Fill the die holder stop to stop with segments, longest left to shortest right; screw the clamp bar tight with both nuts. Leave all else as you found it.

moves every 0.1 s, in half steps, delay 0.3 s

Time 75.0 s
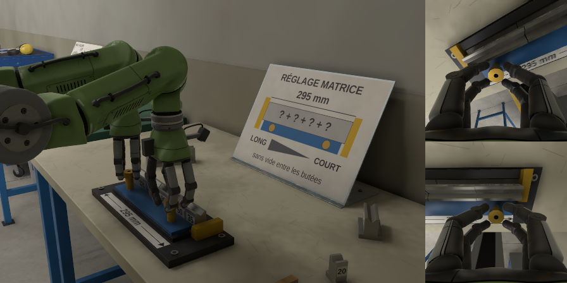C516 R479588446500600500566500425022t518481647i518519647m482519646r482481646e431532385 L451589487500600500523500403023t518519647i518480647m482481647r482519647e379531458

R498500498500488500500t500505500i500495500m500496500r500505500 Lt500499500i500505500m500506500r500494500
Rt500505500i500495500m500496500r500505500 Li500505500m500506500r500494500
Rt500505500i500495500m500496500r500505500 Li500505500m500506500r500494500
R498498500500504500500t500506500i500495500m500496501r500505500 L498500498500504500500i500505500m500507500r500494500
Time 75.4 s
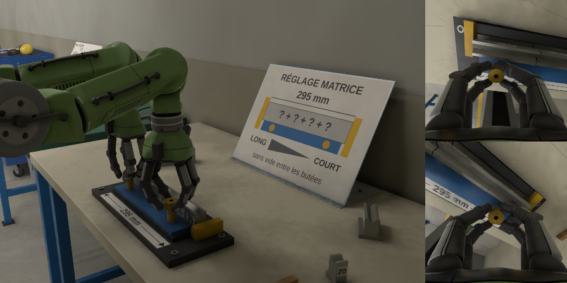C516 R479589446500600500594500467012t518487647i518514647m482516646r482485646e431530385 L451589487500600500568500427012t518513647i518485647m482487647r482514647e379529458

R498500498500524500500t500506500i500494500m500496501r500505500e502498502 L498500498500524500500i500506499m500505499r500494499e502512500
R500500498500550500500t500505499m500495500r500506500 L500498498500548500500t500497499i500503499r500496498
R500500498500580500500i500495499m500493499 L500498498502580500500t500492497i500510495m500510495r500490495
R498500498500602500500t500508496i500491496m500491496r500508496 L500500498500604500500t500487495i500517492m500518491r500482491
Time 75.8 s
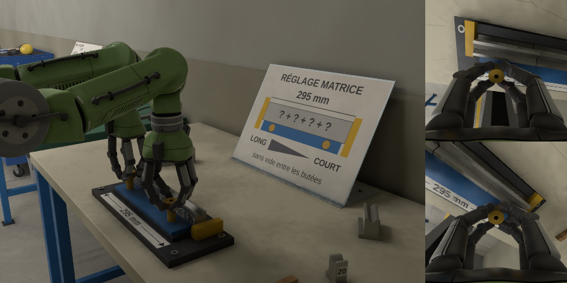C516 R479589446500600500594500467002t518491647i518510647m482512647r482490647e431530385 L450589487500600500567500426007t518514647i518490647m482492648r482509648e379529458

R498500498500614500500t500512494i500484492m500484492r500515492 L498498498500614500500t500485493i500521489m500522488r500478488
R498500498502616500500t500517491i500478488m500479488r500521488 L498498498500616500500r500479489
R498498498502616500500t499516492 L498498498500616500500i500519490
R498498498500616500500m500481490 L498496498500616500500
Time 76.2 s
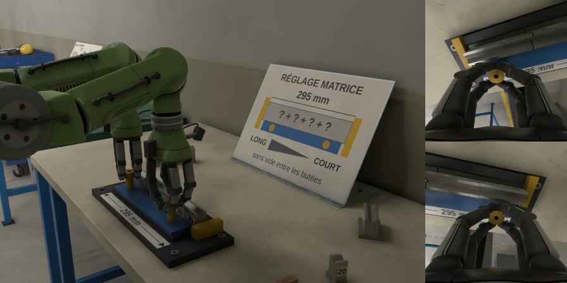C516 R479589446500600500564500423000t519493648i518507648m482509648r482493648e431532385 L451589488500600500520500402001t519509646i518492646m482494647r482507647e379532458

R498498498500616500500 L498496498500616500500
R498498498500616500500 L498496498500618500500
R498498498500616500500 L498496496500616500500
R498498498500616500500 L498496496500616500500
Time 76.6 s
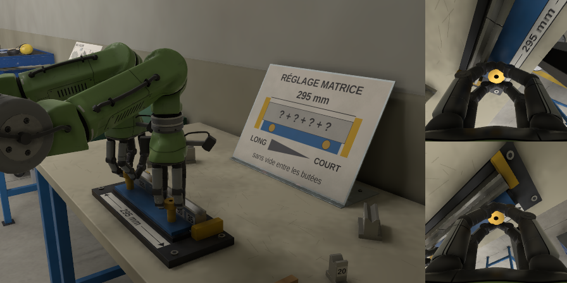C516 R479589446500600500484500401000t520497646i518505646m482505645r482496646e431536385 L451590488500600500440500420000t519507645i518493646m482498645r482505646e379535458

R498498498500616500500 L498496498500616500500
R498498498502616500500 L496498498500616500500
R498498498502614500500 L496496498502616500500
R498498498500616500500 L496496498502616500500
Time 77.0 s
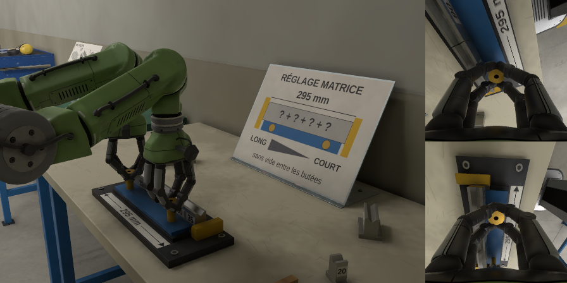C516 R479589446500600500415500447000t520497646i518505646m482505645r482496645e432540386 L451590488500600500400500494000t519507645i518493646m482498645r482505646e380538458

R498498498500616500500 L496496498502616500500
R498498498500616500500 L496496498500616502500
R498498498502616500500 L496496498500616502500
R498496498502616500500 L496496500502616500500
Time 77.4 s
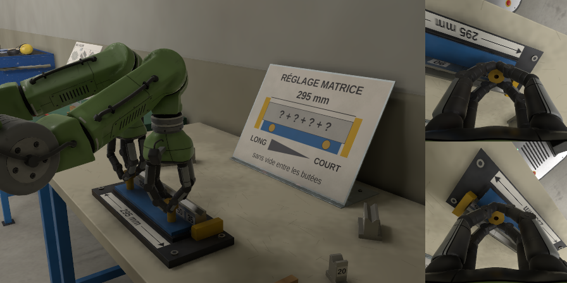C516 R479590446500600500404500529000t520497646i518505646m482505645r482496645e432544386 L451590487501600500430500571000t519506644i518494646m482498645r482505646e380541458

R498498498500616500500 L496496500502616500500
R498498498500616500500 L496496500500616500500
R498498498500616500500 L496498500500616500500
R498498498502616500500 L498496502502618500500
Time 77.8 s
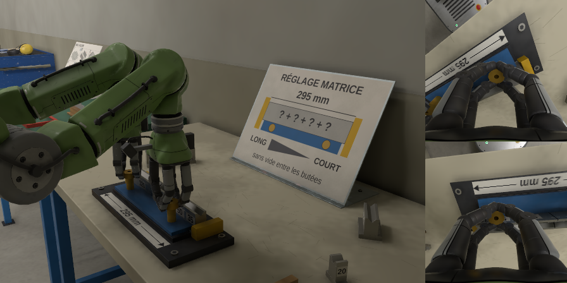C516 R479590446500600500459500591000t520498646i518505646m482506646r482496645e433547387 L451590487500600500507500600000t519506644i518494646m482498645r482505646e381544458

R498498498502616500500 L498496500502616500500
R498498500500612500500t499512494r500517491e502506502 L498496500500612500500t499492496i500518491m500516491e510522505
R498496500500592500500t499505496i500488493m500489494r500510494 L498496500500592500500t499497498i500511494m500509494r500489493
R498496498500566500500t499493499i500503498m500503499r500496499 L498494500500568500500t499506501i500497499m500494500r500503499
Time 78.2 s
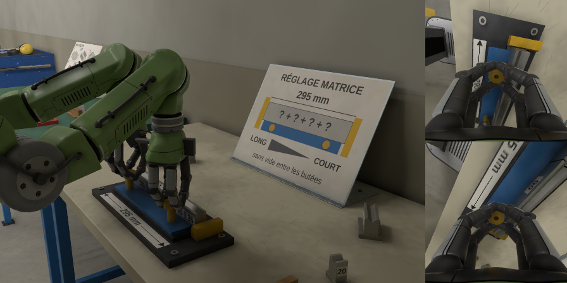C516 R479590446500600500542500591000t520498646i518505646m482506646r482496645e433551388 L451590487500600500580500560000t519506644i518494646m482498645r482505646e381547459

R498496498500536500500t499485501i500513500m500512501r500486501 L500494500500538500500t499512502i500488500m500484501r500513500
Rt499484501i500515501m500514501r500485501 Lt499513502i500487501m500482501r500514501
R498496498500502500500t498486502i500514502m500514502r500485502 Lt499511502i500487501m500483501r500514501
Rt499495501i500507501m500506501r500492501 Lt500504501i500494501m500489501r500506501
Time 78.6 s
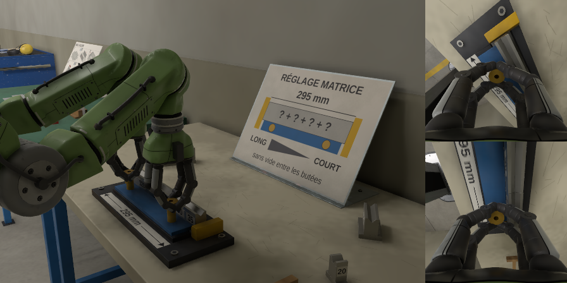C516 R479590446500600500587500549000t520497646i518505646m482506646r482496645e434552388 L450590487500600500600500501000t519506644i518494646m482498645r482505646e382551459

R498500500500496500500t499500500i500501500m500501500r500498500 L498498500500494500500i500499500m500498500r500501500
R498498500500476500500r500502500 L498496500500476500500t500499500m500502500
R498494500500450500500r500502500 L498496500500452500500t500499500m500503500
R498494500500420500500i500499500 L496498498500420500500i500501500
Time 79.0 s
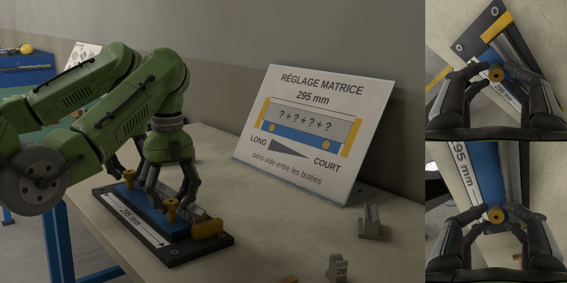C516 R479589446500600500592500539026t518479647i518521647m482520647r482479647e434552389 L451589487500600500600500490025t518521647i518480646m482479646r482520647e383550459

R498496500500398498500 L498498498500396500500
R498498498500388498500 L498498498500386500500
R498498498500384500500 L498498498500384500500
R500500498500384500500 L498498500500384500500
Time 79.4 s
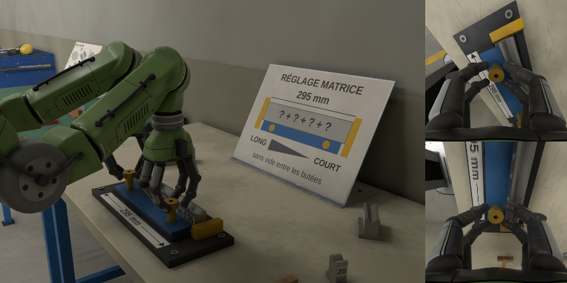C516 R479589446500600500573500569023t518480647i518520647m482520647r482481647e434551388 L451589488500600500597500525023t518520647i518481646m482480646r482520646e382549459

R500500500500386500500 L498498500500386500500
R498498500500384500500e498478498 L498498498500384500500e498490500
R498498498498384498500 L498500498500384500500
R498498498500386498500 L500500498500384500500
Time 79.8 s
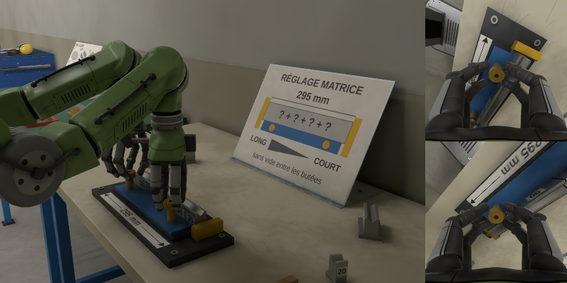C516 R479589446500600501498499600023t518480647i518519647m482520647r482481647e433548388 L450589487500600500546500589022t518519647i518481646m482481646r482520646e381545459

R498500498500386500500 L498500500500384500500
R498498500500386500500 L498498500500384498500
R498498500500386498500 L498498500500384500500
R498498500500384498500 L498498498500384500500
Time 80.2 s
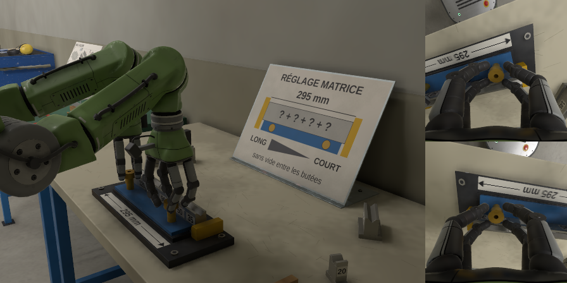C516 R479589446500600500423500564023t518480647i518519647m482520647r482481647e432544387 L450589487500600500463500593022t518519647i518481646m482481646r482520646e381542459

R500500498500384500500 L498498498500386500500
R498500498500384500500 L498498498500384500500
R498498498500386498500 L500498498500384500500
R498498500500386498500 L500498500502384498500e498492500
